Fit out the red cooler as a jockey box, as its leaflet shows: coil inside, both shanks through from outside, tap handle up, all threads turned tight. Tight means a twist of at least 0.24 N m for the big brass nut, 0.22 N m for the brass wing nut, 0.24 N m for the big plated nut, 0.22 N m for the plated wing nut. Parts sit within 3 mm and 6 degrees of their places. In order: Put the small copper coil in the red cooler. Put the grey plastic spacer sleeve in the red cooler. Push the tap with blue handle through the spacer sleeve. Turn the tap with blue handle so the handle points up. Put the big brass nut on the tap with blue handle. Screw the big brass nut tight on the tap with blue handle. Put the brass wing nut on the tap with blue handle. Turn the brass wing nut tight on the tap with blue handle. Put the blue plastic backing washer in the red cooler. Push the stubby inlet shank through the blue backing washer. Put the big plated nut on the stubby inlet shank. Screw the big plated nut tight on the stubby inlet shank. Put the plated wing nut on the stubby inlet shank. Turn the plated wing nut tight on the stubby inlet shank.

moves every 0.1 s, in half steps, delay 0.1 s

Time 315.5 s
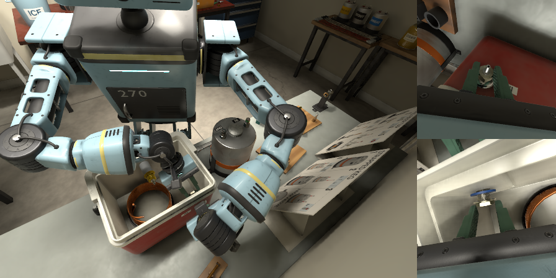C549 R496665329544589484420530449032e399606327 L506665314486585551417518447025e555596343

R502498504520502473500 L496498499459496569500
R505498504522502471500 L494498498457496570500e586534589
R505498504520502470500 L494496498456496569500
R505498504519502472500 L494496498458496566500
R505498504513502480500 L496496499470496547500
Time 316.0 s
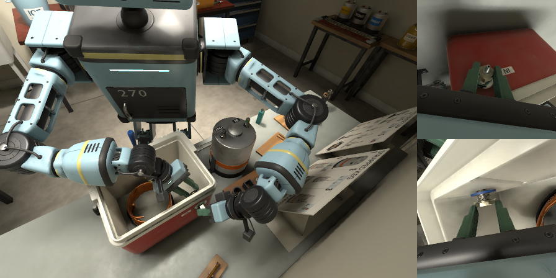C549 R497665329566575499431559458032e385616329 L505664313433572517430446452025e580604365

R503500502506502492513 L497496500487496520500
R502500501496500505500e510488493 L499498502510500487500
R500502500488500519500 L499500502527502460500
R497502500482498527500 L502500501539502442500e455452424
R496500499481498528500 L503500502545502434500
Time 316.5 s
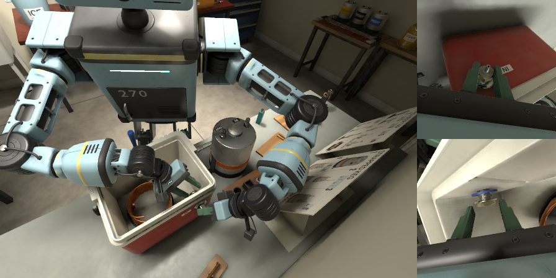C549 R497665330564577498430557457045e384617329 L505664313436575519428451451025e582606368

R496500499480500530500 L505498504546502432500
R497500498480500530500 L505498504546504432500e400466410
R497500498480498530500 L506496502547504430500
R497500498481498528500 L504494501543502432500
R497500500487500520500 L503492500530502450500
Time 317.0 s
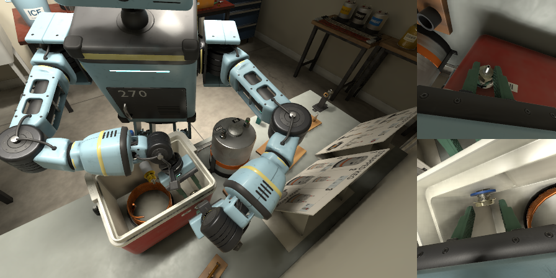C549 R496665329541590483419528448045e397607327 L506665314489583555418524448025e559597345

R499500502493500510475
R502500501504500495500 L500496500493498512500
R502500501513500482500 L498496499476498539500e575492536
R503500502518502473500e452526501 L497498500464496558500
R503500502519502472500 L496498499460496567500
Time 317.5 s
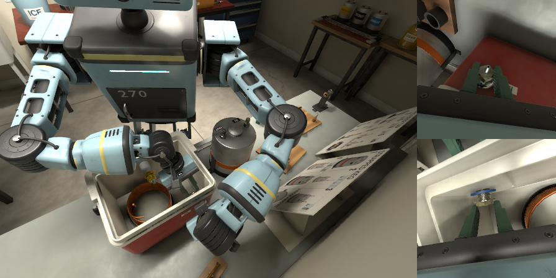C549 R496665329543589485420530449028e399607327 L506665314486585551417518447025e555596343

R505500504520502470500 L496498499459496569500
R505500504522502471490 L493498500459496569500
R506500505522502471500 L493496500457496570500e571542588
R506500505519502472500 L494496501458496566500
R505500504514502478500 L496496499471496546500
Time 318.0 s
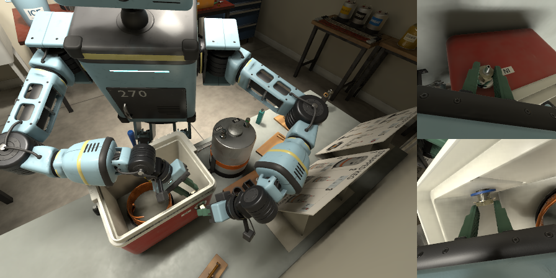C549 R496665329565576499431559458028e385616329 L505664313433572516430446453025e580604365

R505500504507502490517 L497498500489498522500
R504500501498500506500 L497500500508500489500
R501502498488500519500 L500500503527500460500
R498502499484500525500 L500500503540502443500e453452425
R496502499481498528500 L503500502546504435500
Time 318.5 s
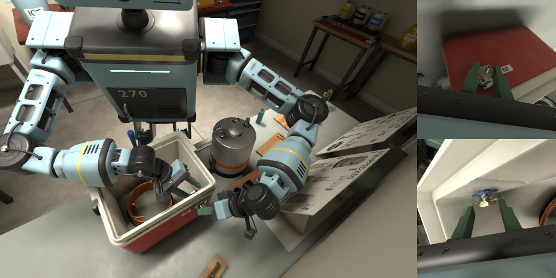C549 R497665330564577497430557457045e385617329 L505664313436575518428451450025e582606368

R497500498480498530500 L503498502547504430500
R496500499480500530500e551456488 L503498502545504429500
R496500499480500530500 L506496502545504429500e387474418
R497500498481498528500 L506494502545502434500
R498500499487498520500 L504492501530500453500
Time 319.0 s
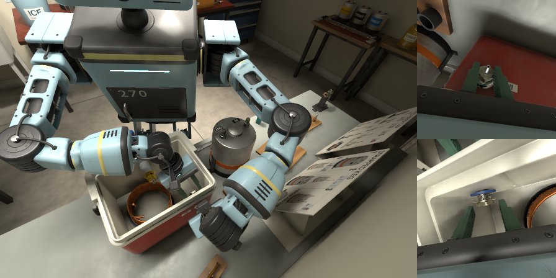C549 R496665329541590483419527449045e397607327 L506665314490583554418524448025e559597345

R499500502494500511476 L500494500514500478500
R500498503504500495500 L500496500493500512500
R502498501512502481500 L498498499474498541500e574494535
R502500501518502473500 L496498499464496558500
R503500502519502472500 L496498499461496566500
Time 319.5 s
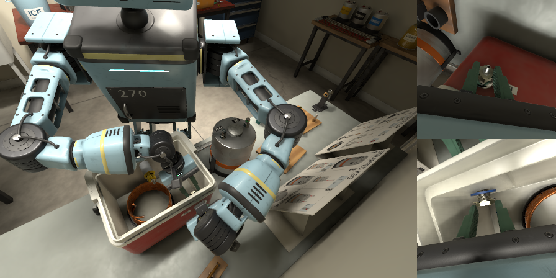C549 R496665329543589484420530449032e399606327 L506665314486585551417518447025e556596343

R503500502520502470500 L494498498459496569500
R505500504520502470500 L494496498457496570500e589534589
R505500504522502471500 L493496500457496570500
R505500504520502473500 L493496500458496566500
R506498502514502481500 L496496499471496546500
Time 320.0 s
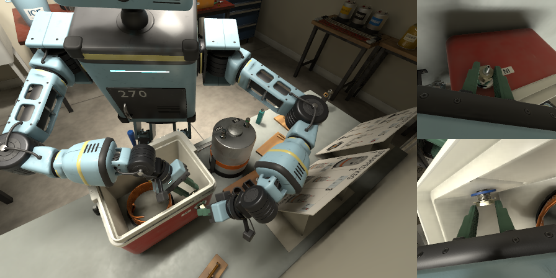C549 R497665329566575499432559458031e385616329 L505664313433572517430446453025e580604365

R503500502506502492514 L497496500487496520500
R504500501496502505500e511488496 L497498500510500487500
R503504502488500519500 L499500502529502462500
R498502499484498525500 L500500503540504443500e451450421
R496504499481498528500 L502500504545502434500
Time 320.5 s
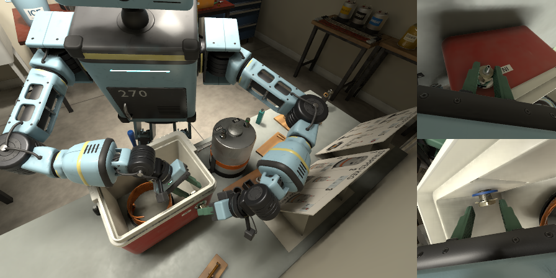C549 R497665330564577498430557457045e385617329 L505664313436575518428451451025e582606368

R496500499480500530500 L503498502547502430500
R496498499480500530500 L503496502547502430500
R497500498480498530500 L503496502547504430500e383476415
R497500498481498528500 L504494501543504432500
R497500500487500520500 L503492500530502450500
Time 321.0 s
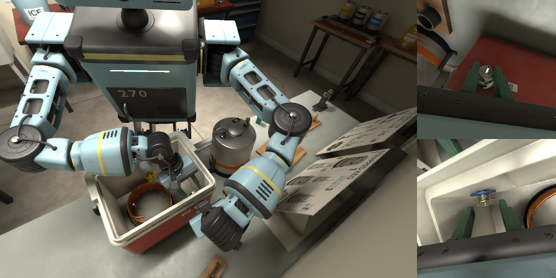C549 R497665329541590483419528448045e397608327 L506665314489583554418523448025e559597345

R499500502493500512500 L502492501516500472500
L502494501508500489500
hold
L500494500
hold
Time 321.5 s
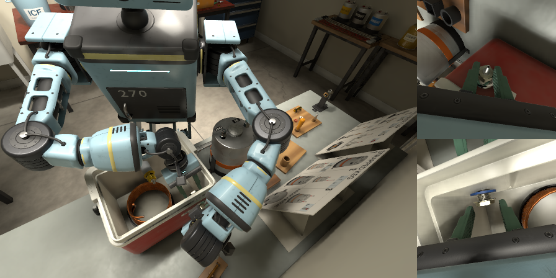C549 R496665329534592479417519447045e403604327 L506665314504578563423543452025e546597339

R500500500501500498475 L500494500500500503500
R500500500506500489500 L500496500489498522500
R502500501513502480500 L498496499474498545500
R502500501516502475500e453526500 L496498499463498560500e606500559
R502498501519502472500 L496498499458496566500
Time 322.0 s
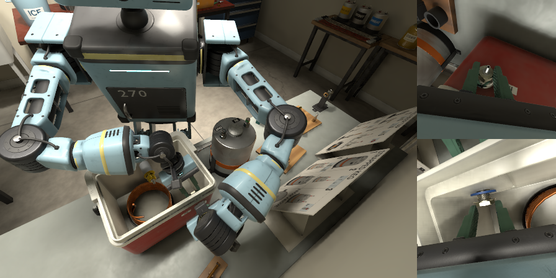C549 R497665329543589485420530449032e399607327 L506665314486585551417518447025e556597343

R503498502520502470500 L494498498459496569500
R503498502522502471500 L493496500457496570500
R505498504522502471500 L493496500456496569500e572542591
R505498504519504472500 L494496498458496566500
R503498502513504480500 L496496499471496546500
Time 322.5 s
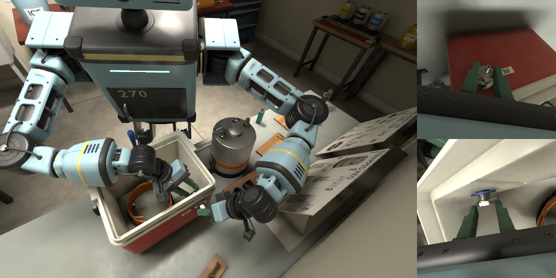C549 R497665329566575499432560458032e385616329 L505664313433572517430447452025e580604365

R502498501506502492513 L496496499486496522500
R502500501497500508500 L497498500508500489500
R500502500488500519500 L499498502527502460500e474460448
R498502499484498525500 L500500503539504442500
R496502499481498528500e544458485 L503498502545502434500
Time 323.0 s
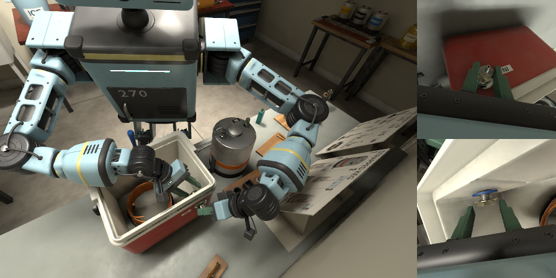C549 R497665329564577498430557457045e384618330 L505664313437575518428451451025e582605368

R496502499480500530500 L505498504547502430500
R497500498479500532500 L503496502546502432500
R497500498479498532500 L504496501547504430500
R497500498481498528500 L504494501545502434500e379486427
R497500500488500519500 L504492501529502452500
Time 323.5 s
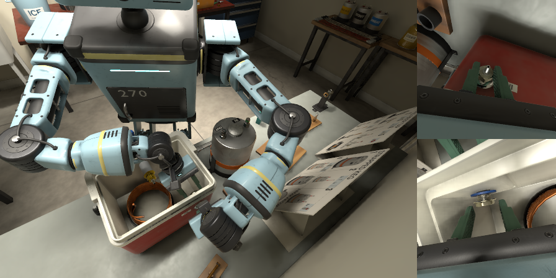C549 R497665329541590483419527448045e397607327 L506665314490583555418524448025e559597345

R499500502494500508475 L501492498512502477500
R502498501504500495500 L500494500493498512500
R502498501510500483500 L498496499477498540500
R502500501516502475500 L496498499464496558500
R503500502520502470500e449532504 L496498499458496566500e608514576
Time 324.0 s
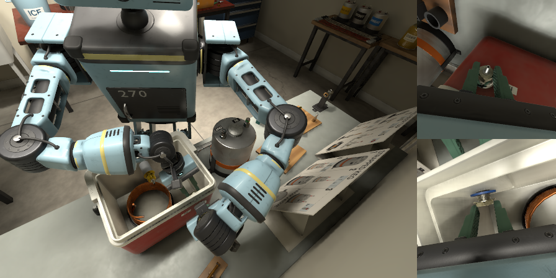C549 R496665329543589484419530449028e399607327 L506665314486585551417519447025e555596343

R505498504520502470500 L496498499459496569500
R505498504520502470500 L493496500459496569500
R505498504520502470490 L493496500457496570500
R505498504519502472500 L493496500458496566500e553544580
R505498504513502480500 L496496499471496546500
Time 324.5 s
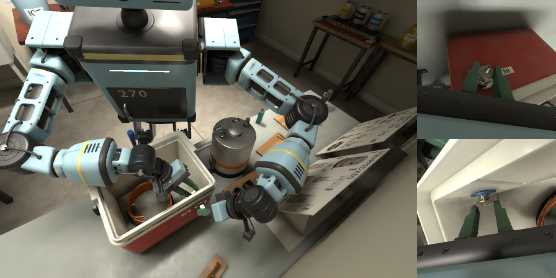C549 R497665329566575499431559458028e385616329 L505664313433572516431446452025e580605366

R503500502506502492517 L497496500487498520500
R502500501498500506500 L497498500510500487500
R500502500488500519500 L499500502527502460500
R498502499484500525500 L500500503540504443500
R497502498481498528500 L503498502546502435500e433452413
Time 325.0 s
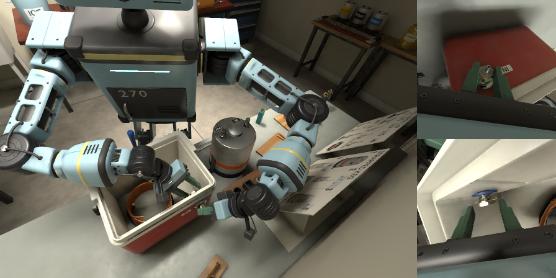C549 R497665329564577498430557457045e384617329 L505664313437575518428451451025e582606368

R497500498480498530500 L503498502546502432500
R497500500480498530500 L503496502546502432500
R497502500480500530500e553458492 L505496504547502430500e386476415
R497498498480500527500 L504494501545504434500
R497498498486500519500 L503492500532504451500
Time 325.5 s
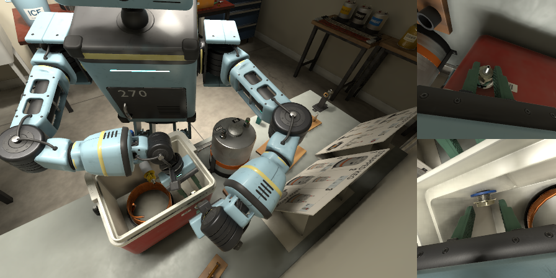C549 R497665329541590483419528448045e397607327 L506665314490583554418524448025e559596345

R497500500496500509476 L502492501514500478500
R500500503504500495500 L500494500492498511500
R503498502510500483500 L498496499476498539500
R503498502516502475500 L497498500464498558500e601502558
R503498502520502470500 L496498499460496567500
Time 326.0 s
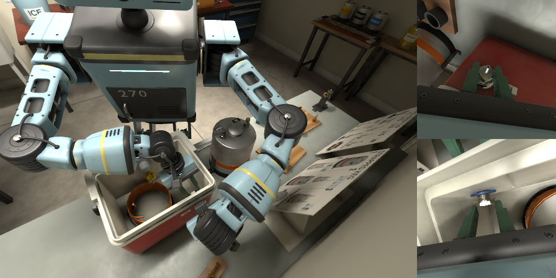C549 R496665329543589484419530449032e399606327 L506665314486585551417519447025e555596343

R503498502522502471500 L496498499459496569500
R503498502522502471500 L494496498459496569500
R505498504520502470500 L494496498456496569500e571540588
R505498504519502472500 L494494498458496566500
R503498502513502480500 L496496499471496546500
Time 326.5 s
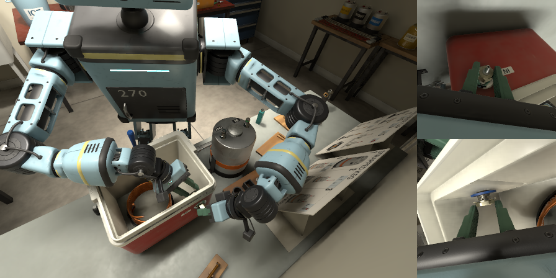C549 R497665329566575499432559458032e385616329 L505664313433572516431446452025e580604365

R504500501506502492513 L497496500487496520500
R503500500496500505500 L497498500510500487500
R500502500488500519500 L499498502527502460500
R497502500482500527500e538462483 L500500503540504443500e455454424
R496502499481500528500 L503498502546502435500
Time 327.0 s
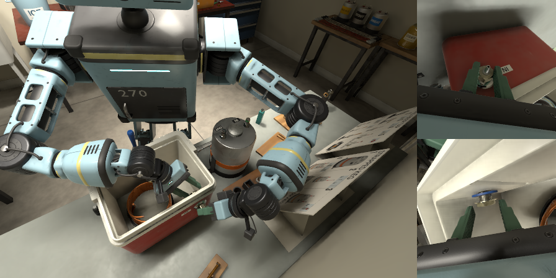C549 R497665329564577498430557457045e384618330 L505664313436575518428451451025e582606368

R496502499480498530500 L505498504547502430500
R497500498480498530500 L505496504547502430500e400466410
R497498498480500530500 L506496502548504429500
R496500499481500528500 L504494501543504432500
R497500500487498520500 L504492501530502450500
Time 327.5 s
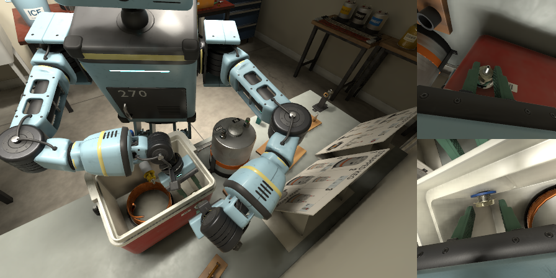C549 R497665329541589483419528449045e397607327 L506665314489583555418524448025e559596345

R500500500493500512500 L503492500516500472500
hold
L502492501504500495500
hold
L500494500
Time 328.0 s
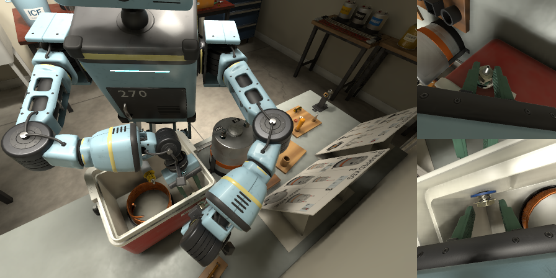C549 R497665329534592479417519447045e403604327 L506665315505578563424543452025e547597339

hold
R499500502501500498475 L500494500499500504500
R499500502506500489500 L500496500488500523500e539490514
R502498501513500480500 L498496499474500545500
R503498502516500475500 L496498499465498561500
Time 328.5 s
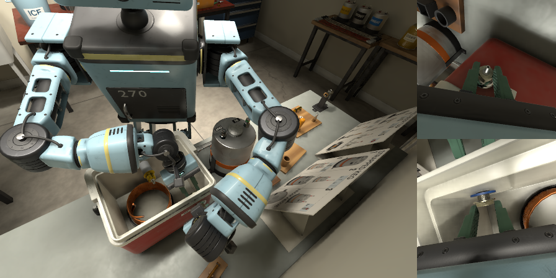C549 R496665329539590482418525448028e401605327 L506665314496582557420531449025e550596341

R503500502519502472500e449530504 L496498499460496567500
R505500504520502470500 L494498498457496570500
R504500505522502471500 L494496498457496570500e587536590
R505500506522502471500 L494496498456496569500
R506500505519502472500 L494496498459494564500
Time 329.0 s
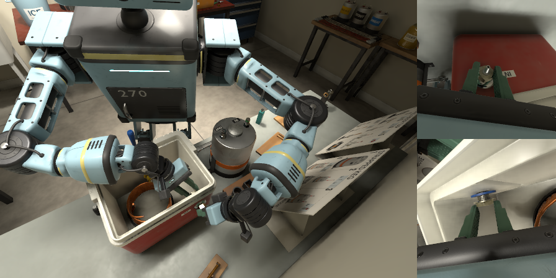C549 R497665329562579496428554456028e388614328 L505664314442578523424459449025e577602361

R505500504513502480500 L496496499472496547500
R505500504507500490517 L497496500486498522500
R503500502496500505500 L497498500508500489500e495482484
R500502500488500519500 L500498503528500459500
R497502500482498527500 L502500501540502440500
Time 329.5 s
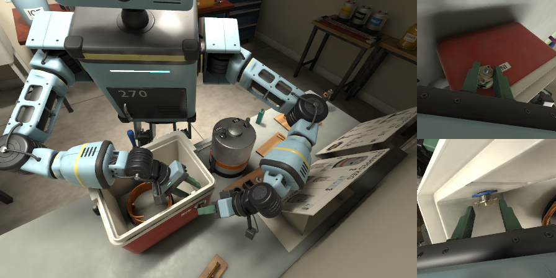C549 R497665330568573500433562459045e383619330 L505664313429569513434440454025e584607371

R496500499481498528500 L503498502546504435500
R497500498480498530500e547456488 L503498502547504433500e414458408
R497502498480500530500 L503496502546502432500
R497500498480500530500 L506494502545502429500
R496500499481500528500 L506494502543502432500
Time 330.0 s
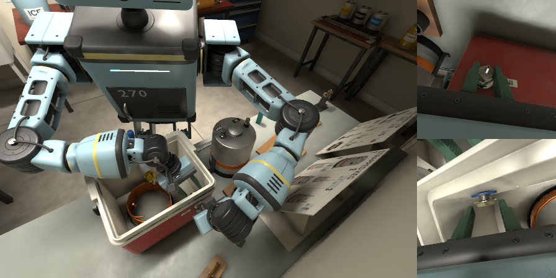C549 R497665329546588486420534450045e394609327 L506665314479586547416509446025e565597350

R497498500487498520500 L504492501532502451500
R499500502493498510475 L503492500515502476500
R502500501504500495500 L500494500492500511500e520490507
R502498501512502481500 L498496499474498541500
R502498501518502473500 L497498498464498558500
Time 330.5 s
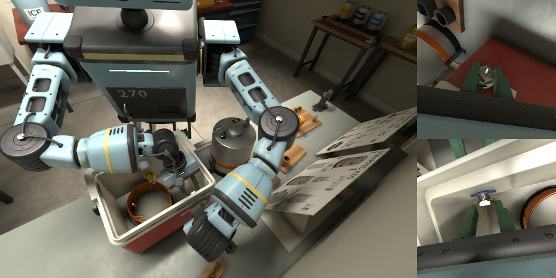C549 R496665329539590482418524448032e401605327 L506665314495582557420531449025e550596341

R503498502519502472500 L496498499459498564500e608514573
R503498502520502470500e451532506 L496496499457496568500
R505498504522502471500 L494496498459496569500
R505498504522502471500 L494496498457496570500
R505498504519502472500 L494494498458496566500
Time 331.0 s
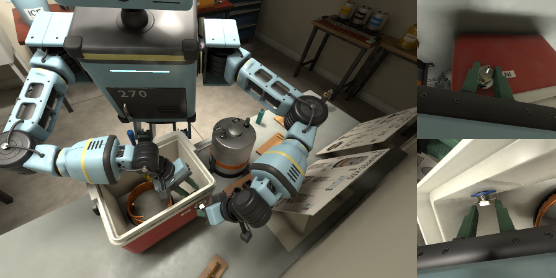C549 R497665329561579497428554456032e388614328 L505664314443579523424460449025e577601360

R503498502513502480500 L496494499471496546500
R503498502506502492513 L497496500487498520500
R502500501496502505500 L499498502508500489500e494482485
R502500501490500517500 L500498503527500460500
R498502499484498525500 L500500503540502443500
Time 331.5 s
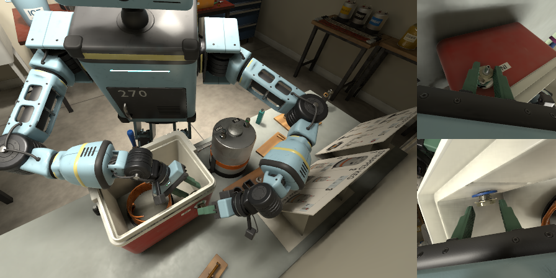C549 R497664330568573499433562459045e383619330 L505664313429569513434440454025e584607371

R497504498480500530500 L503498502546504435500
R496502499480500530500 L503498502547504430500e415458407
R496500499480498530500 L505496504547502430500
R496500499480498530500e554456491 L506494502547502430500
R498498499481500528500 L504494501543502432500
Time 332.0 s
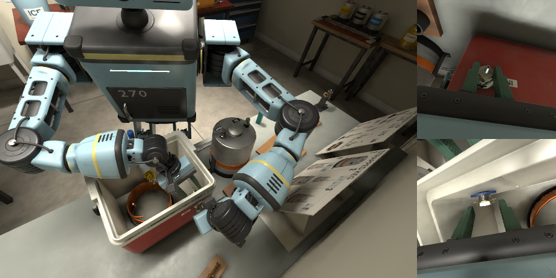C549 R497665329546588486421534449045e394610327 L506665314479586547416509446025e565597350

R497500500487500520500 L504492501530502450500
R499500502494500511475 L503492500515500476500e454494478
R500500500504500495500 L500494500494500511500e518490509
R502498501512500481500 L498496499474498541500
R503500502518502473500 L498498499464496558500
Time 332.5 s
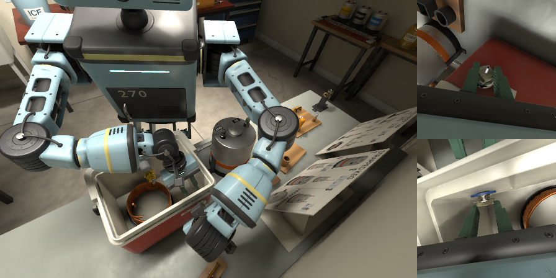C549 R496665329539590482418524448028e401605327 L506665314495582557420531449025e550596340

R503500502519502472500 L496498499458498566500e606516572
R505500504520502470500 L494496498459498569500
R505500504522502471490 L494496498457496570500
R505500504522502471500 L494496498457496570500
R506500505519502472500 L496494499459494564500e555542584
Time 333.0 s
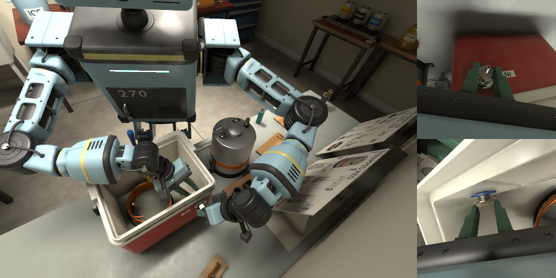C549 R497665329561579496428554456028e388614328 L505664314442578523424459449025e577602361

R505500504513502480500 L496494499471496546500
R505500504507502490518 L497496500486498522500
R504500501498500506500 L497498500510500490500
R502500501488500519500 L499498502528500459500
R498500499484500525500e536462485 L502500501539502442500e453452425
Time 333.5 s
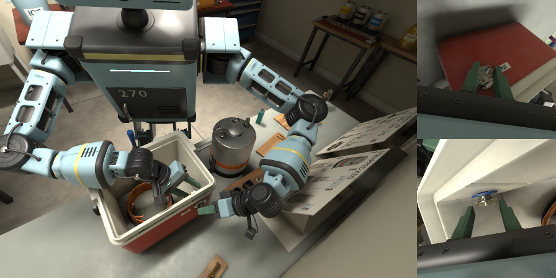C549 R498665329568574500433562459046e383619330 L505664314429569513434440454025e584608371

R496502499481498528500 L503498502546502435500
R495502496480498530500 L503498502549502432500
R496502499480500530500 L505496504547504430500e400466410
R497498498480500530500 L506494502545504429500
R496500499481498528500 L506494502543502432500
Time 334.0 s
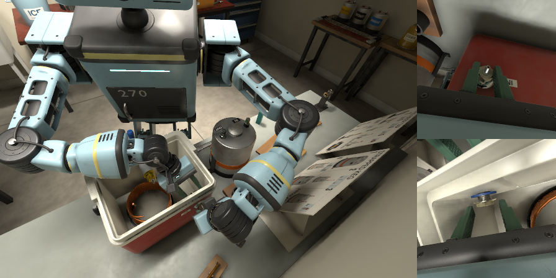C549 R497665329546588486420534450046e394610327 L505665314479586547416509446025e565597350

R497500500487498520500 L504492501532502451500
R500500500492500511500 L503492500517502470500
hold
L502492501504500495500
hold
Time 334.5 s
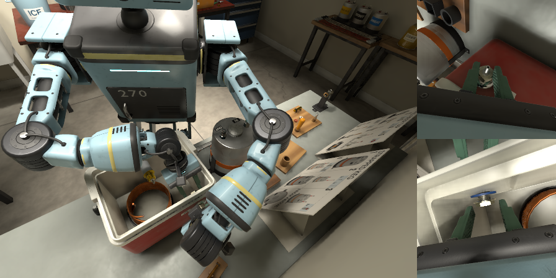C549 R497665329534591478417519447046e403605327 L506665314504578563423543452025e547597339

hold
R500498503507500490475 L500496500488500523500e541490516
R500498503514500481500 L498498499472498547500
R500500503518502473500 L497498498463498560500
R504500505520502470500e449532504 L496498499458498566500
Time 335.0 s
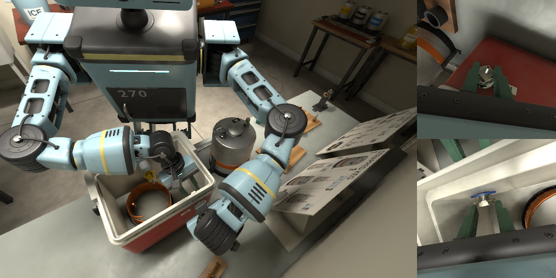C549 R496664329543589484419530449028e399607327 L506665314486585551418519447025e556596343

R505504506522500471500 L494498498459496569500
R505504506522500471500 L494496498457496570500e587534587
R505504506520500470500 L494496498456496569500
R507502508519502472490 L494494498459496564500
R507502508514502481500 L496496499472496547500
